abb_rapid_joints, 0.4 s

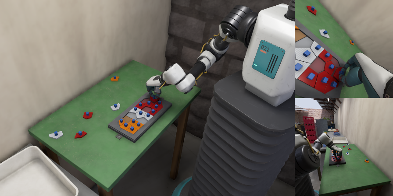R joints -37 33 130 -13 -99 88, 184 -426 908, -16 -7 -98, 29 -96 2, 1, tips 15 34 124, 16 58 125, 6 44 64, -10 42 58, -22 41 52. Torso joints 448. Base. Camera 825 344 1726, -47 -61 -64, -81 59 3
MoveAbsJ [-36.8,32.6,129.6,-12.7,-98.9,87.5], vmax, fine, tool0;
g_MoveTo 1.4;
Set_thumb [15.1,34.5,124.1];
Set_index [16.0,57.6,125.4];
Set_middle [6.4,44.2,64.3];
Set_ring [-10.3,41.8,57.9];
Set_little [-21.6,40.9,52.4];
Set_torso [448.4];
Set_base [0.0,0.0,0.0];

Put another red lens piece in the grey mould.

MoveAbsJ [-36.1,32.0,129.1,-13.0,-98.8,86.9], vmax, fine, tool0;
g_MoveTo 0.0;
Set_thumb [15.5,40.3,122.5];
Set_index [16.6,51.3,123.0];
Set_middle [6.3,44.2,64.1];
Set_ring [-10.5,42.0,57.8];
Set_little [-21.1,40.5,52.6];
Set_base [-0.1,0.0,0.0];
